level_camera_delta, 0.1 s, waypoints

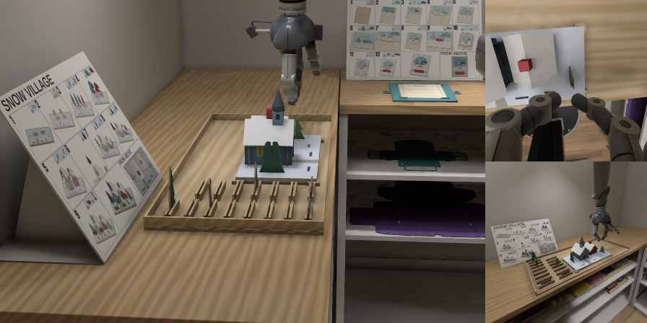R 106 394 1724, 2 100 9, 25 -9 96, 13, tips 0 -19 176, 30 125 157, 0 17 178, -30 124 157. Base. Camera 531, -1 31 95, 100 2 0

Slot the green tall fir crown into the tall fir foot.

R455461425498533500501t500500500i500500500m500499500r500499500 B501500500
